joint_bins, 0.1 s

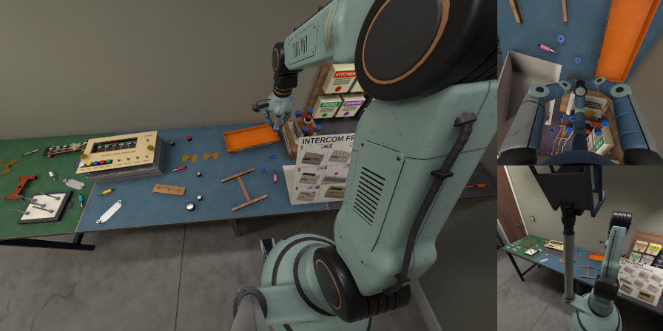R joints -7 22 100 0 55 20, 488 58 223, -1 0 -100, 97 -23 -1, 16, tips 0 -15 146, 14 8 146, -14 8 145. Torso joints 318. Base. Head -5 60. Camera 35 204 713, 50 -4 -87, -9 -100 0

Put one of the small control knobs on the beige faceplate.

128 128 128 128 128 128 2 128 128 128 128 128 128 128 128 128 128 124 141 128 128 128
